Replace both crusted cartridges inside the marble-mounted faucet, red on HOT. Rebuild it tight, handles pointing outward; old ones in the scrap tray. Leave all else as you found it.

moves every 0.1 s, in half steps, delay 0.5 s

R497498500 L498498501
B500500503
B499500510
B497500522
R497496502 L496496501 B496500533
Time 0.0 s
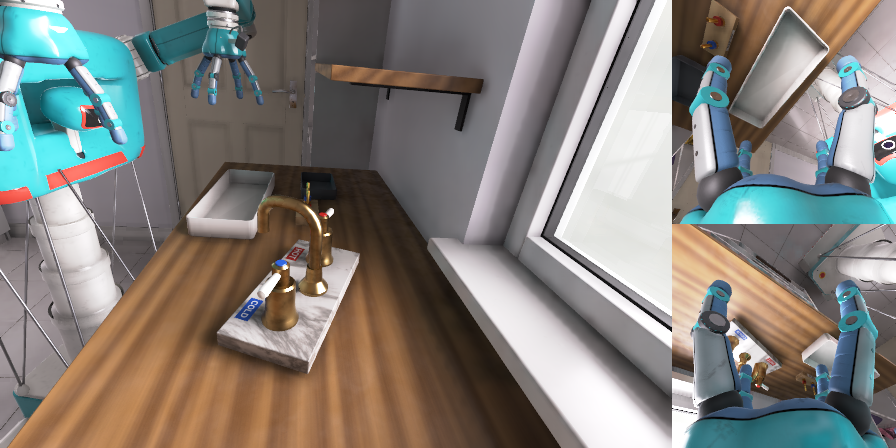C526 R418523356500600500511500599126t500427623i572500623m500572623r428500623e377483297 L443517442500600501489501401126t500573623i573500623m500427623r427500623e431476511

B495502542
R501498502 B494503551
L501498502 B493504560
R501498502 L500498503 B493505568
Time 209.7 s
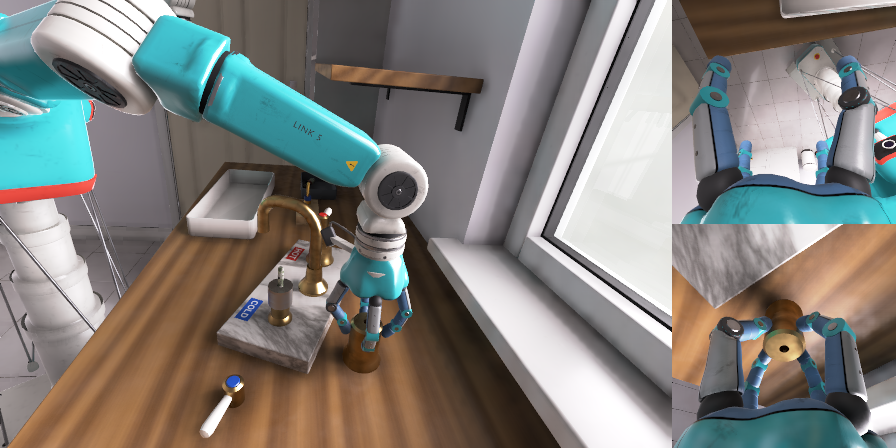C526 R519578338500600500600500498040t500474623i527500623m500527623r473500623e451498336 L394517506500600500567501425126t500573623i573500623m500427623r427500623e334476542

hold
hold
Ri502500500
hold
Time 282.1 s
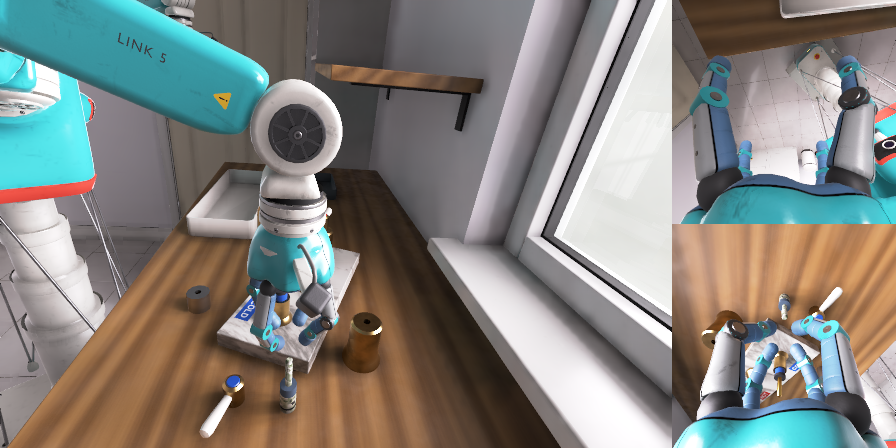C526 R495564319500600500411500546026t500480622i520500622m500519622r481500623e427486316 L395517506500600500567501425126t500573623i573500623m500427623r427500623e334476542

R499528498
R500532500
R500528500t500505500i495500500m500496500r505500500
R499518498t500506500i494500500m500495500
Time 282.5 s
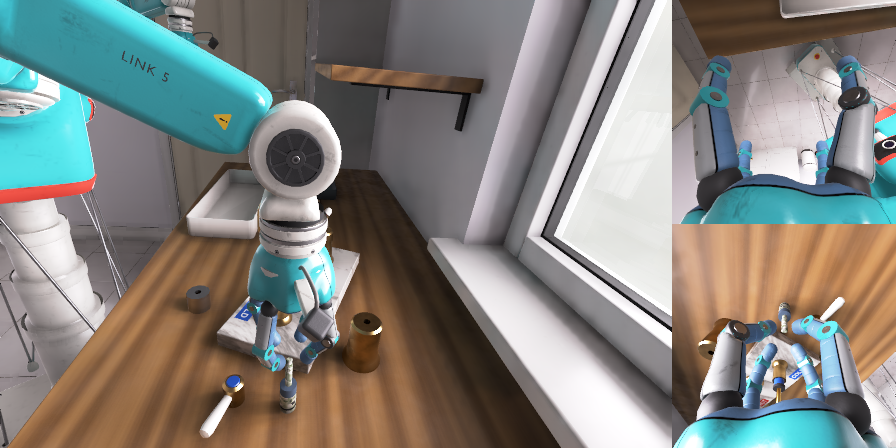C526 R496567317500600499411500546028t500480623i521500623m500521623r480500623e428486316 L394517506500600500567501425126t500573623i573500623m500427623r427500623e334476542

Rt500506500m500495500r506500500
Rt500506500i494500500m500495500r506500500
Rt500506500i494500500m500495500r506500500
Rt500506500i494500500m500495500r506500500
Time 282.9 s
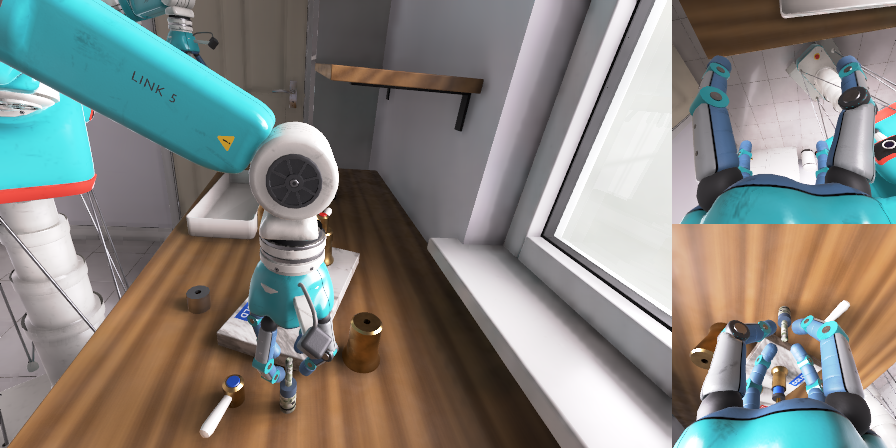C526 R496572317500600499411500546028t500480623i521500623m500521623r480500623e430487317 L394517506500600500567501425126t500573623i573500623m500427623r427500623e334476542

Rt500506500i494500500m500494500r506500500
Rt500506499i494500499m500494499r506500499
Ri493500499m500494499r507500499
Rt500505497i493500496m500493496r507500496
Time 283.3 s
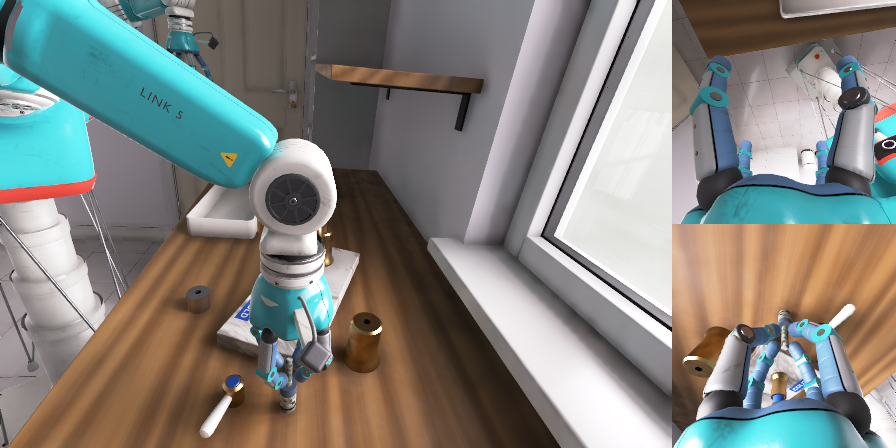C526 R496575317500600499411500546016t500486624i515500624m500516623r485500624e431487318 L394517506500600500567501425126t500573623i573500623m500427623r427500623e334476542

R500500500t500511493i484500490m500484490r516500490
R500496500t500516489i476500482m500476483r524500482
R499478498t500516489i476500482m500475482r524500482
R494458502
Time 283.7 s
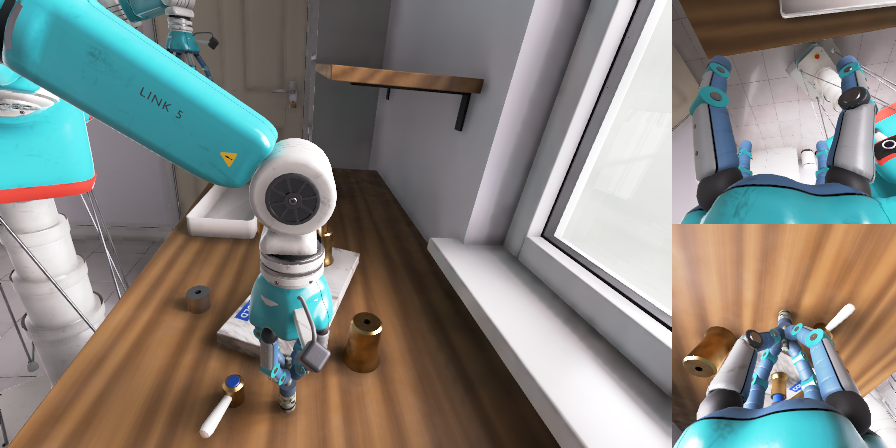C526 R496575317500600499411500546005t500493624i509500624m500511624r491500624e431487318 L394517506500600500567501425126t500573623i573500623m500427623r427500623e334476542

R481446521504496499500m500475483
R464444541506494498500
R448460559506490498500i477500484r523500484
R435480572508488497500e443498474
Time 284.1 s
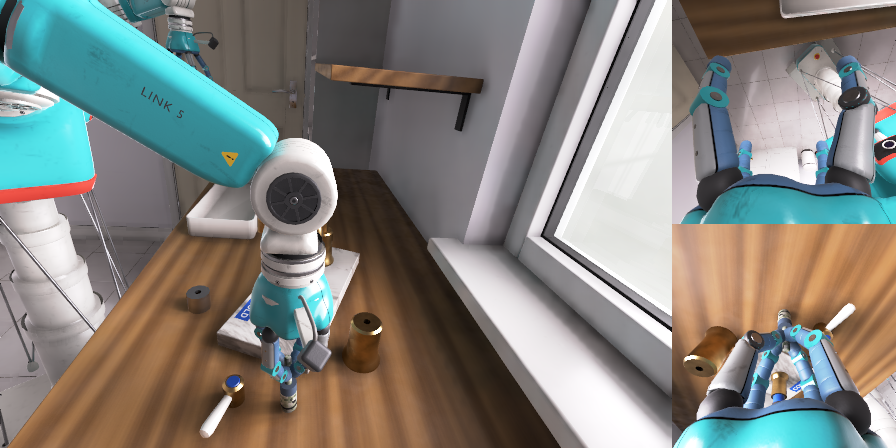C526 R496574317500600499411500546002t500495622i507500623m500511623r493500623e431487318 L395517506500600500567501425126t500573623i573500623m500427623r427500623e334476542

R430492579508488497500e446502477
R429494582509488498500e455502482
R431496580510488497500
R431496580509488495500
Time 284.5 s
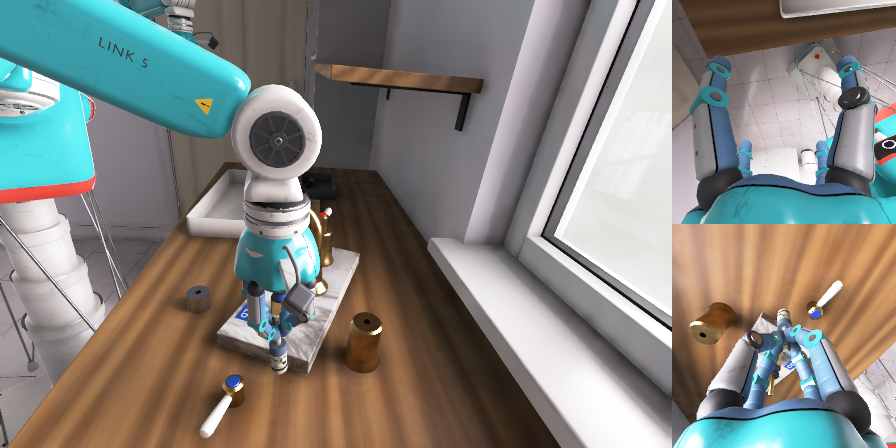C526 R490563324501600502410500543002t500495622i507500623m500511623r493500623e423485314 L394517506500600500567501425126t500573623i573500623m500427623r427500623e334476542

R428496580508488497500
R429496582509488498500
R436498584510488497500t500514491i477501484r523501484e489504496
R447498588509486495500i477501484r523501484e507506499
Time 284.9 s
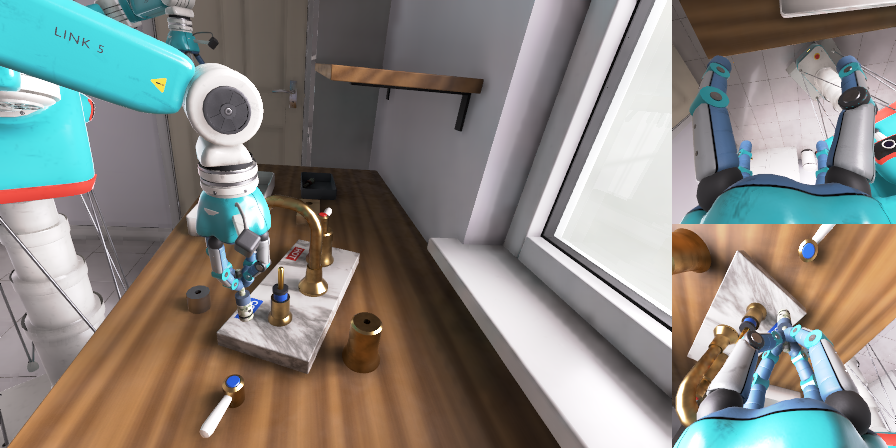C526 R475562341503600508406500534002t500495622i507500623m500511623r493500623e411484309 L394517506500600500567501425126t500573623i573500623m500427623r427500623e334476542

R472496594509486495500i477501484m500475482r523501484e541504510
R500496602509488495500i477502484r523502484e576506522
R521496603508488494500i477502484r523502484
R530496602508488494500i477502484r523502484
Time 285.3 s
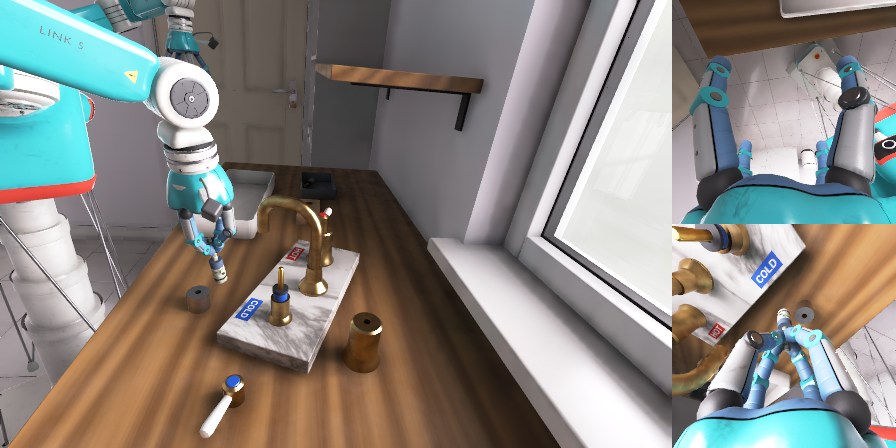C526 R459561360505599514403501526002t500495622i507500623m500511623r493500623e405483307 L394517506500600500567501425126t500573623i573500623m500427623r427500623e334476542

R534496601508488494500i477502484r523502484
R534496601509488493500i477502484r523502484
R534494601509488493500i477502484m500474482r523502484
R533494599508488494500i477502484r523502484
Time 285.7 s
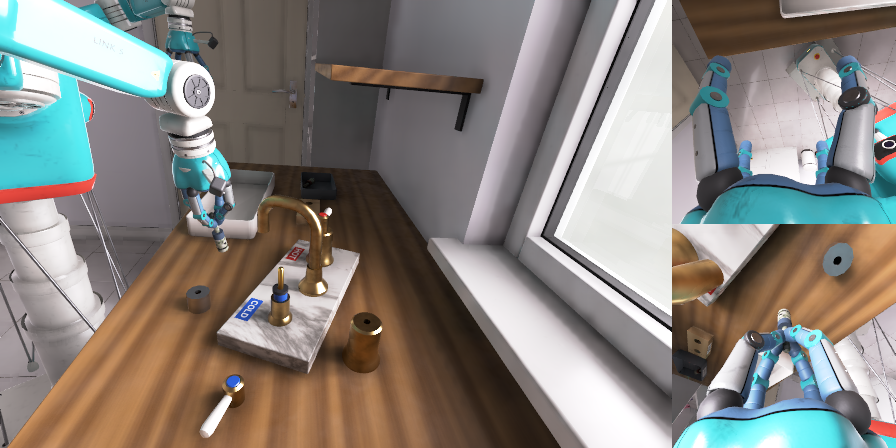C526 R455561381508597521401504516002t500495622i507500623m500511623r493500623e413485309 L394517506500600500567501425126t500573623i573500623m500427623r427500623e334476542

R533496599508490494500i477502484r523502483
R533496599508490494500i477502484r523502484
R533496599507488492500i477502484r523502484
R533494599508488491500i477502484r523502484e546506581
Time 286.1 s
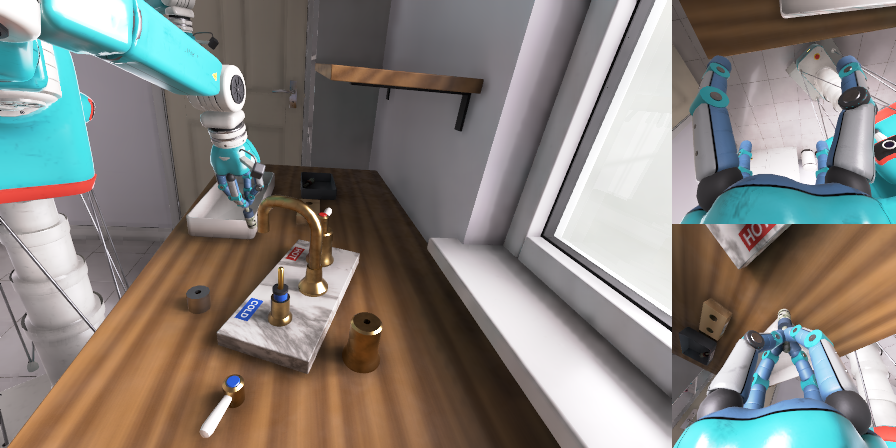C526 R463561404510596528401508507002t500495622i507500623m500511623r493500623e434485321 L394517506500600500567501425126t500573623i573500623m500427623r427500623e334476542

R533494599508490491500i477503483r523503483e539504581
R533494599507490492500t500513491i477503483r523503483e535508582
R531496598507488492500i477503483r523503483e529512582
R531496598508488491500i477503484r523503484e523516581
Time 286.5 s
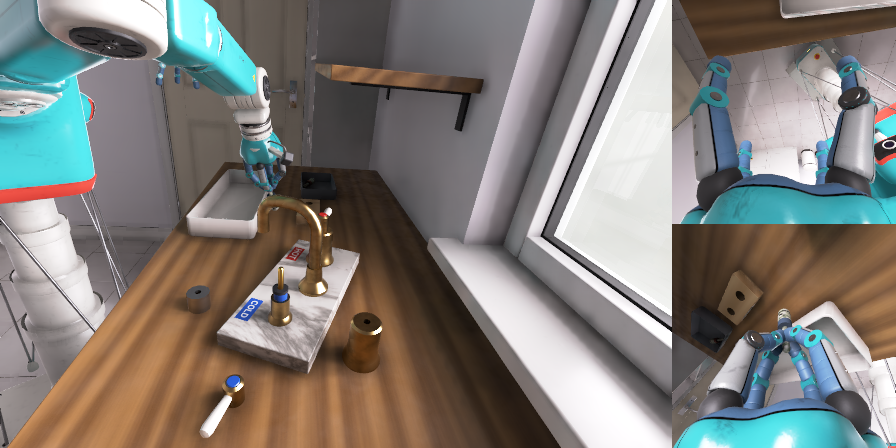C526 R470560426512594533401513499002t500495622i507500623m500510623r493500623e450487338 L394517506500600500567501425126t500573623i573500623m500427623r427500623e334476542

R533496599508490491500i477503484r523503484e519518585
R533494599508490491500i477503484r523503484e513518584
R531494598508490491500t500513492i477503484m500474481r523503484e508520588
R531496598505490491500i477503484r523503484
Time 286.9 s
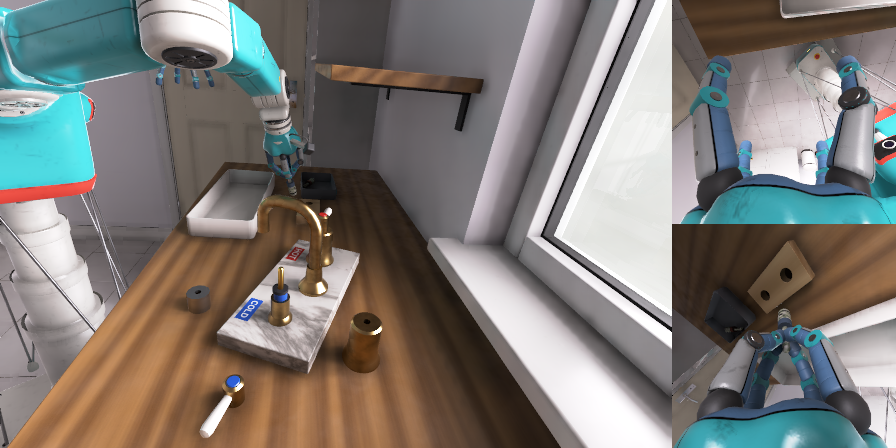C526 R478560449514591539402519491002t500495622i507500623m500510623r493500623e459488357 L394517506500600500567501425126t500573623i573500623m500427623r427500623e334476542

R531496598505490491500i477503484r523503484
R531496598508490491500i477503484r523503484
R533502594508490491500i477503484r523503483
R530508583505492491500i477504484r523504484
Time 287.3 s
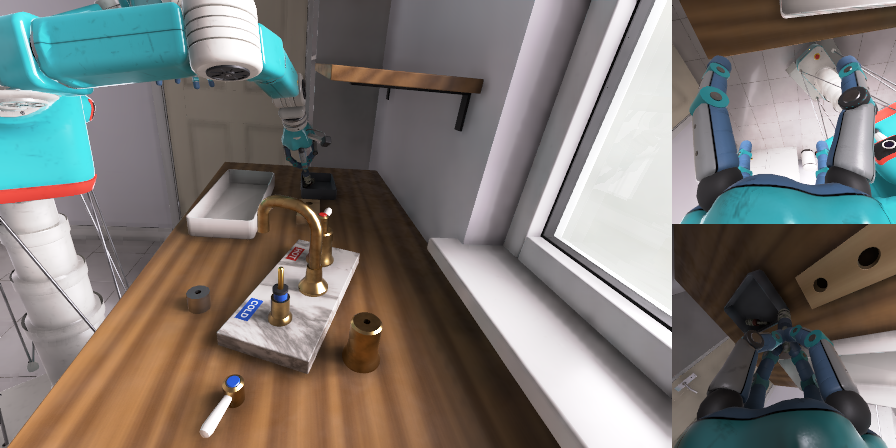C526 R485559472516588546405526484002t500495622i507500623m500510623r493500623e464492376 L395517506500600500567501425126t500573623i573500623m500427623r427500623e334476542

R520518558504496492500i477504484r523504484
R510522533503498495500i477504484r523504484
R504512512i477504484r523504484
R501502502i477504484r523504484
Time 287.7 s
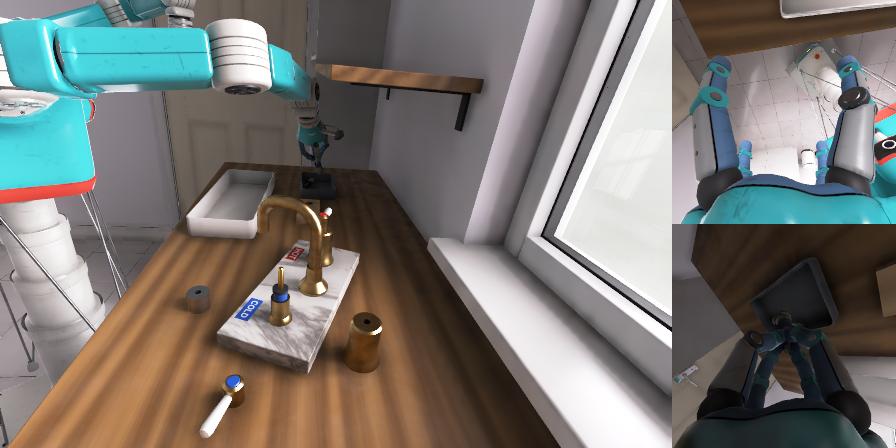C526 R492559494517584551408532478002t500495622i507500623m500510623r493500623e463499395 L395517506500600500567501425126t500573623i573500623m500427623r427500623e334476542

Ri477504484r523504484
Ri477504484r523504484
Ri477504484r523504484
Ri477504484r523504484
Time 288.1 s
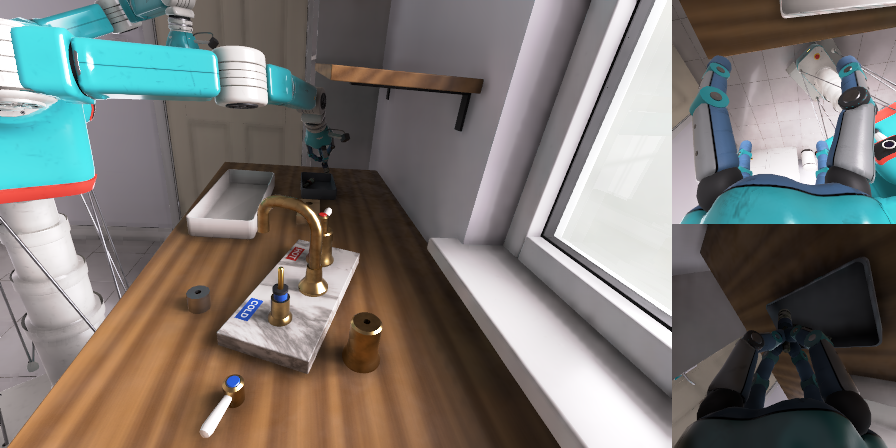C526 R496564506519582554410537475002t500495622i507500623m500510623r493500623e459506410 L395517506500600500567501425126t500573623i573500623m500427623r427500623e334476542

R499494498i477504484r523504483
Ri477504484m500473480r523504483
R499494498i477504484r523504483
Ri477504484r523504483
Ri477504484r523504483
Rt500512492i477504484r523504483
R500506497i477504484r523504483
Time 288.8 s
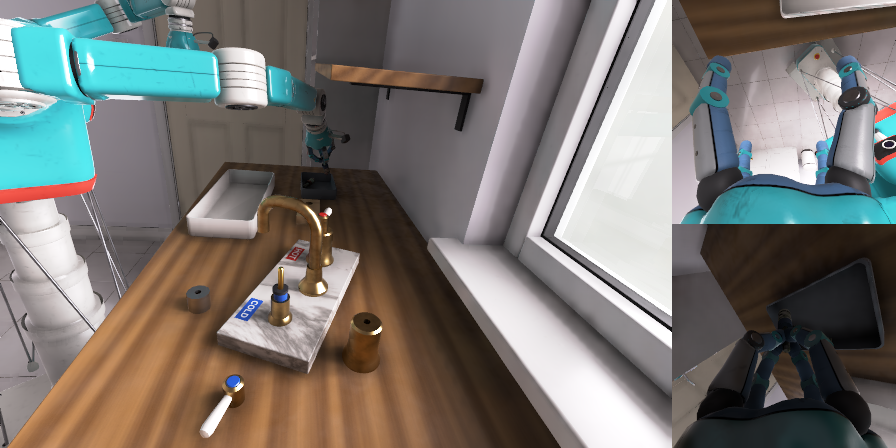C526 R496563506519582554410537476002t500495622i507500623m500510623r493500623e459507410 L395517506500600500567501425126t500573623i573500623m500427623r427500623e334476542

R502520496i477504484r523504483
R502534499i477504484r523504483e497518505
R502542499i477504484r523504484e495520507
R500540497i477504484r523504484
R499528498t500512493i477504484r523504484
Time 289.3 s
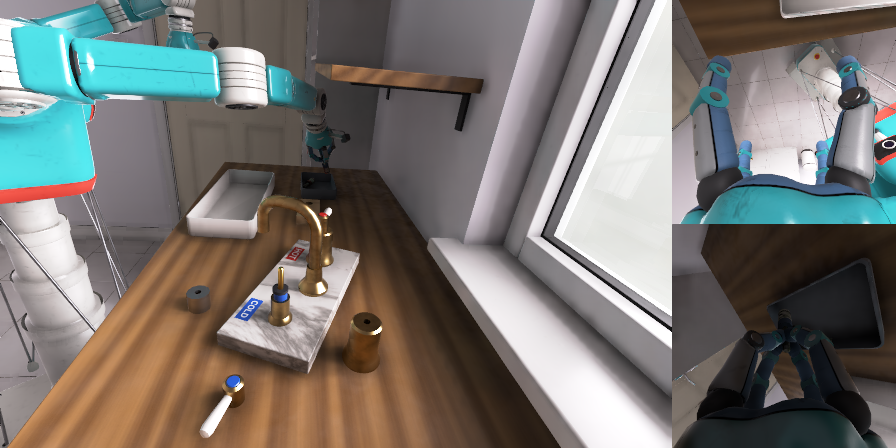C526 R496563506519582554410537476002t500495622i507500623m500510623r493500623e459507410 L395517506500600500567501425126t500573623i573500623m500427623r427500623e334476542

R499514498t500506497i488502493m500485492r512502493
Rt500500499i499500500m500499500r501500500
Rt500499500i501500500m500501500r499500500
Rt500498499i502500499m500502499r498500499
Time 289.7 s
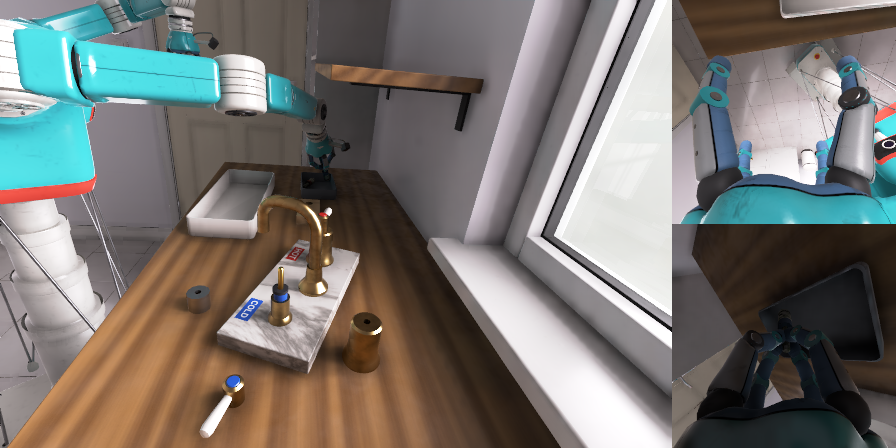C526 R497572505519582554410537476002t500495622i507500623m500510623r493500623e458512412 L395517506500600500567501425126t500573623i573500623m500427623r427500623e334476542

Rt500497500i503500499m500503499r497500499
Rt500491500i508500499m500507499r492500499
Rt500488501i512500500m500511500r488500500
Ri509500500m500507500r490500500
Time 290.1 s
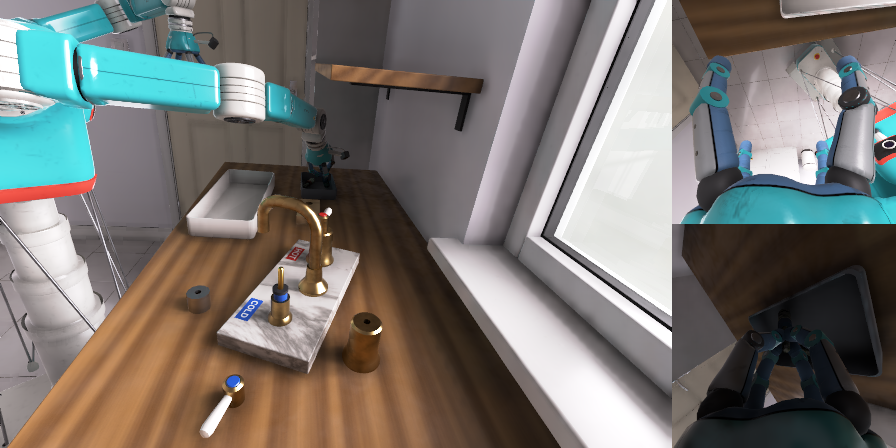C526 R497575505519582554410537476004t500494623i508500623m500511624r492500624e458513412 L395517506500600500567501425126t500573623i573500623m500427623r427500623e334476542

Rt500494500m500503500
Rr498500500
hold
hold
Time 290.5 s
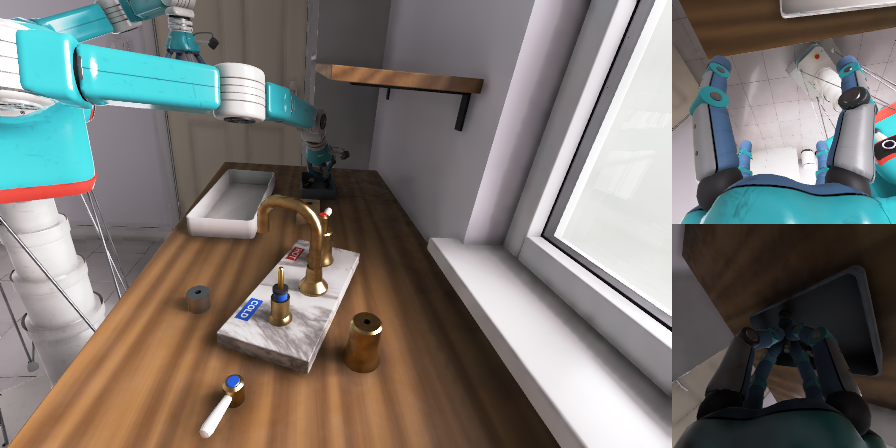C526 R497575505519582554410537476012t500490623i512500623m500515623r489500623e458513412 L395517506500600500567501425126t500573623i573500623m500427623r427500623e334476542

hold
R495488494t500491500i509500500m500509500r491500500
R493478488t500486500i514500500m500514500r486500500
R492470481
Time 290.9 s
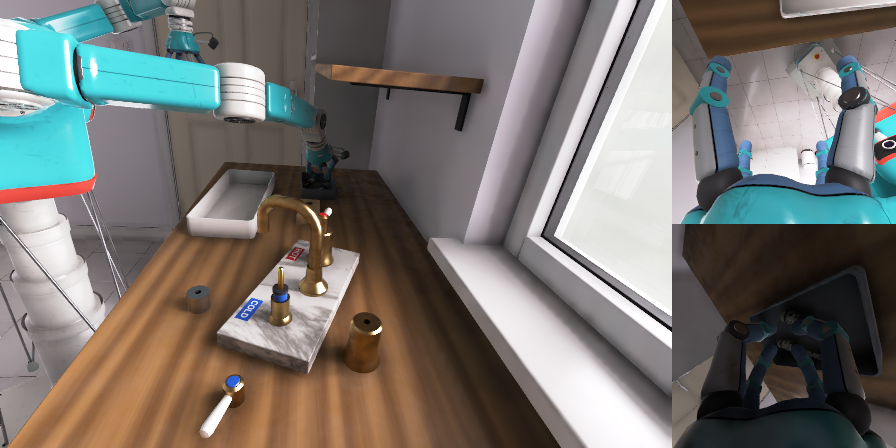C526 R497575505519582554410537476028t500480623i520500623m500521623r479500623e458513412 L395517506500600500567501425126t500573623i573500623m500427623r427500623e334476542

R490464475
R483452460497500502500m500503500
R477448442494502505500
R471464421492506506500e516448426 Le502500499
R464486406491506507500e512456422
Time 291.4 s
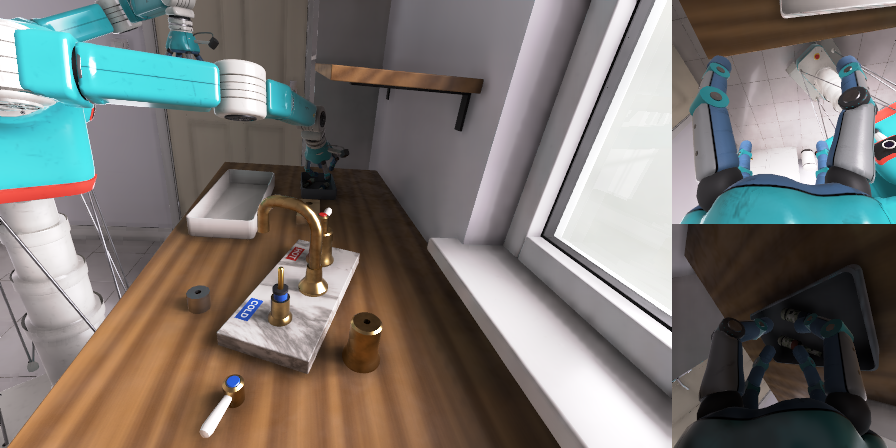C526 R497573504519582554410537476041t500472623i527500623m500527623r473500623e459511410 L395517506500600500567501425126t500573623i573500623m500427623r427500623e334476542

R462498400489506509500e507468415
R462502400489506509500e502474419
R462502400489506509500e497474418
R460502399489508509500
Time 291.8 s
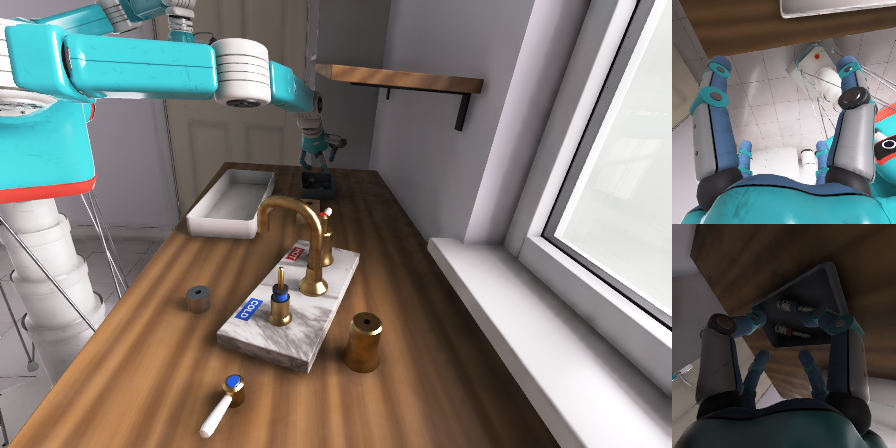C526 R493564495518583552410535476056t500466623i534500623m500534623r466500623e463503399 L395517506500600500567501425126t500573623i573500623m500427623r427500623e334476542

R460502399489508509500
R463502399488506507500
R462504400488506507500
R462504400489508509500
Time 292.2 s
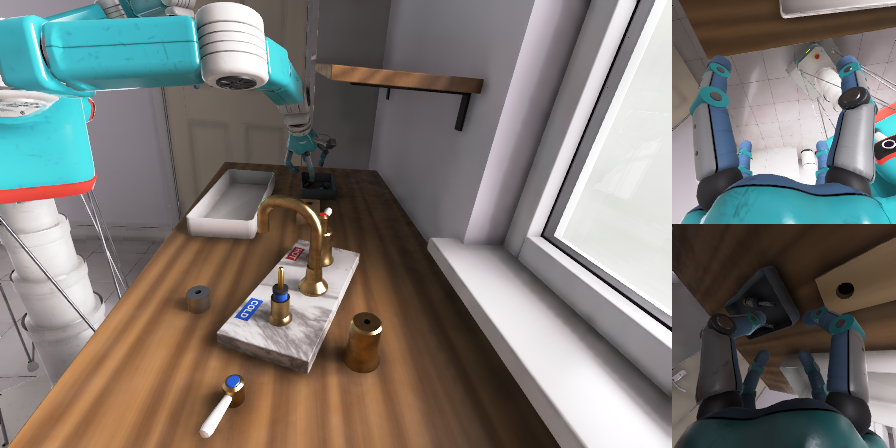C526 R486563474516588545407528478056t500466623i535500623m500534623r465500623e464495381 L395517506500600500567501425126t500573623i573500623m500427623r427500623e334476542

R462502400489508509500
R462502400488506507500
R462502400489506506500
R463502399489508506500
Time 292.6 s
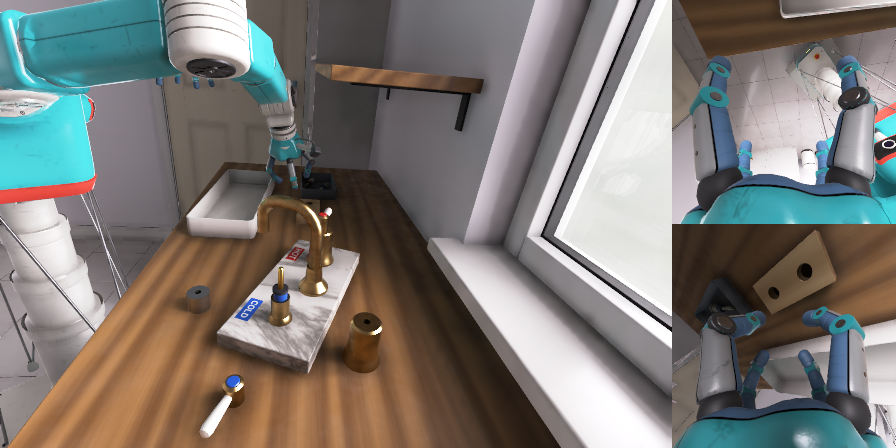C526 R476565448513593535404520482056t500466623i535500623m500534623r465500623e461490359 L395517506500600500567501425126t500573623i573500623m500427623r427500623e334476542

R463502399488508507500
R462504400488508507500
R463504399487508506500
R465502398487508506500
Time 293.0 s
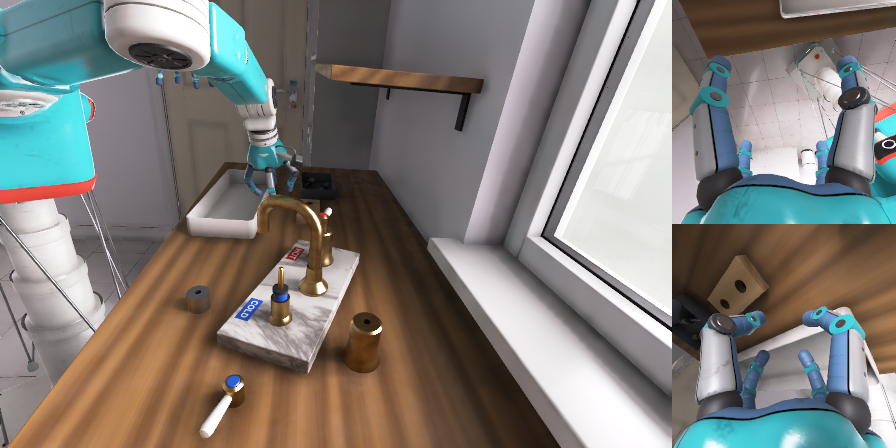C526 R469566429510596528402514486056t500466623i535500623m500534623r465500623e455489346 L394517506500600500567501425126t500573623i573500623m500427623r427500623e334476542

R469502397489508506500e425498437
R476504396489508506500e422498444
R485504397488506504500e424496453
R491506395487506506500
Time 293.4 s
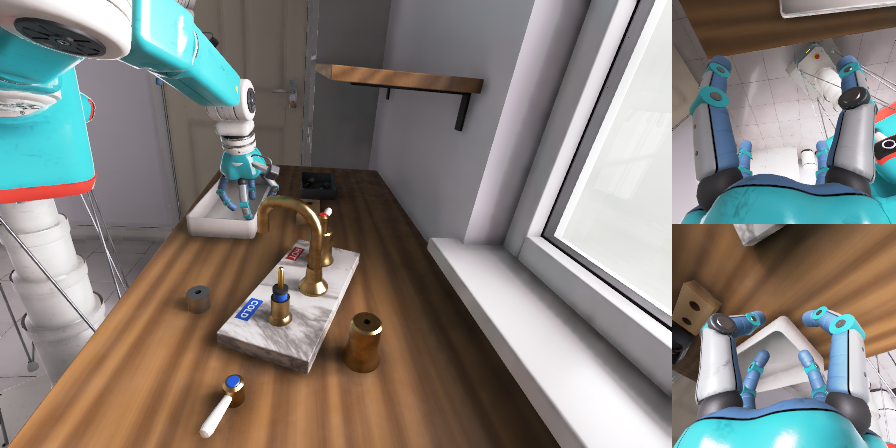C526 R461567406507598519401509491056t500466623i535500623m500534623r465500623e444487330 L394517506500600500567501425126t500573623i573500623m500427623r427500623e334476542

R495516400488508504500
R494528413490508503500
R498534443492504503500
R499534473496502501500
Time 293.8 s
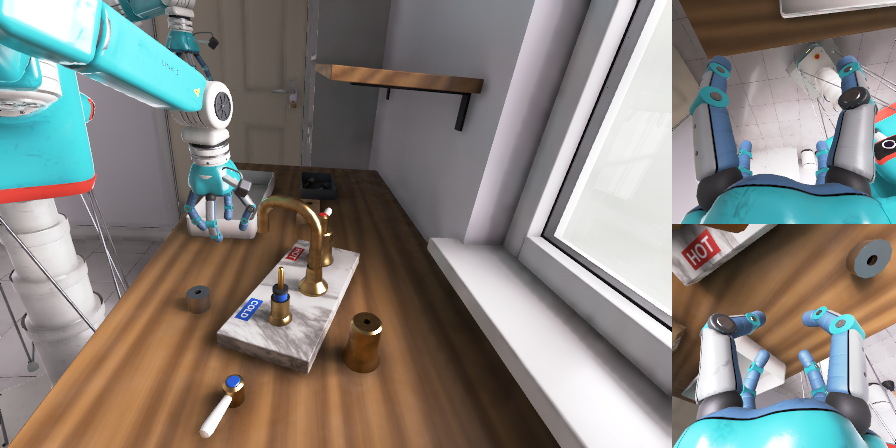C526 R454568383504599510400504497056t500466623i535500623m500534623r465500623e427485316 L394517506500600500567501425126t500573623i573500623m500427623r427500623e334476542

R501520492
R499504498
hold
hold
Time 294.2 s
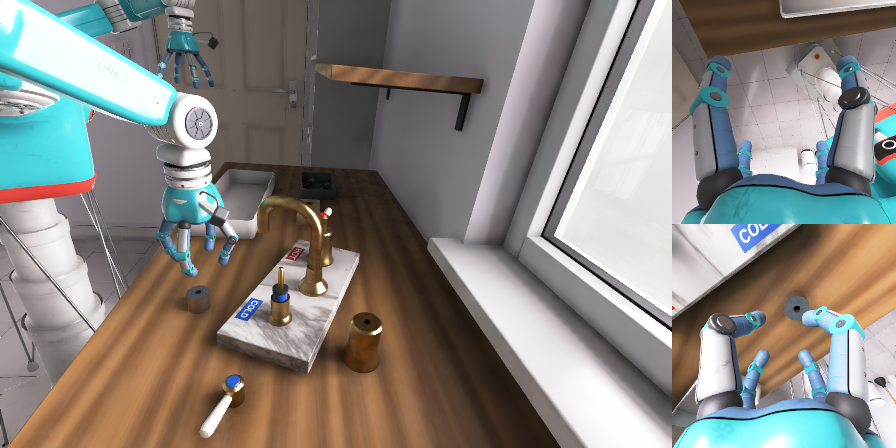C526 R453572362501600502400501502056t500466623i535500623m500534623r465500623e414483310 L394517506500600500567501425126t500573623i573500623m500427623r427500623e334476542

R500498500
hold
R500498500
R501500502
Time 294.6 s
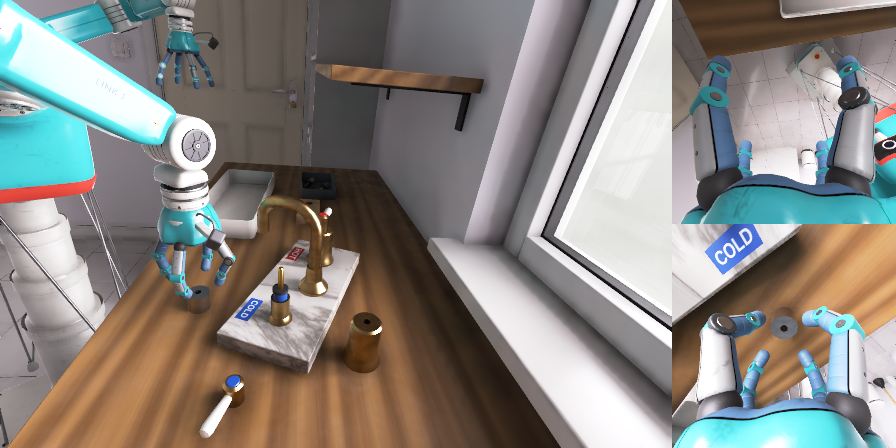C526 R453577358500600500400500503056t500466623i535500623m500534623r465500623e415483311 L394517506500600500567501425126t500573623i573500623m500427623r427500623e334476542

hold
hold
hold
R498516497
R498534497
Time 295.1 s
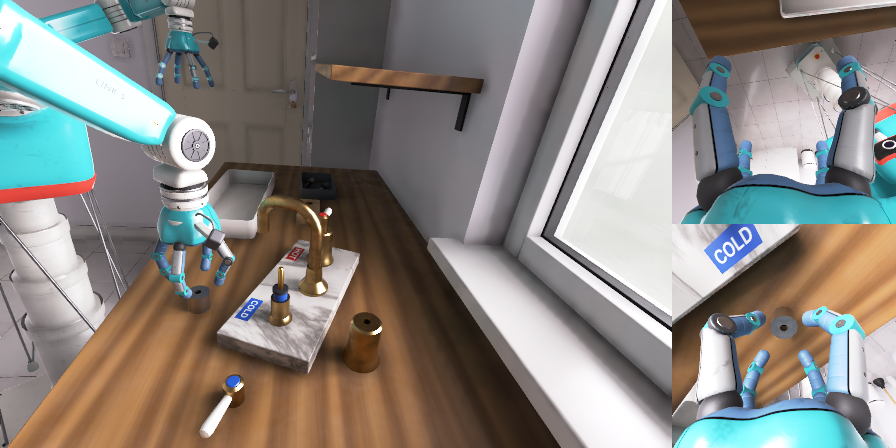C526 R453578358500600500400500503056t500466623i535500623m500534623r465500623e415483311 L394517506500600500567501425126t500573623i573500623m500427623r427500623e334476542

R499540498
R500534500t500504500i496500500m500496500r504500500
R499520498m500495500
R499506498t500504500i496500500r504500500
